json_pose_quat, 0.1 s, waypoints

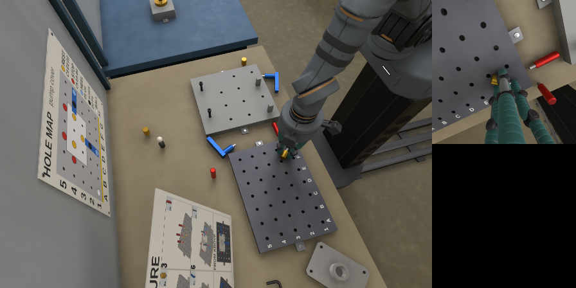R 457 194 898, -1 0 -100, 25 -97 0, 23. Base. Camera 731 486 1606, -9 -47 -88, -96 26 -4
{"arm": {"position": [0.457, 0.194, 0.898], "rotation": [0.000, 0.992, 0.125, -0.003], "gripper": 0.023}, "base": [0.000, 0.000, 0.000]}

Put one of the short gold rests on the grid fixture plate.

{"arm": {"position": [0.457, 0.194, 0.913], "gripper": 0.000}}
